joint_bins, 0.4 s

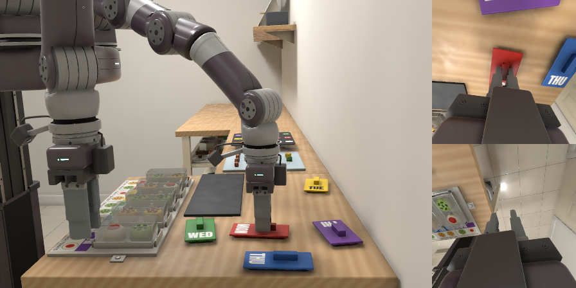R joints 47 36 44 110 0 -10 -48, 225 -369 108, 0 0 -100, 0 -100 0, 28. L joints -38 97 5 29 0 49 32, 482 -144 24, 0 0 -100, -10 -99 0, 13. Torso joints 919. Base. Camera 475 -948 330, -9 98 -18, 100 9 -4

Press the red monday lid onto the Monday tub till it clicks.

128 128 128 128 128 128 128 77 128 103 144 147 128 118 128 22 128 128 128 128
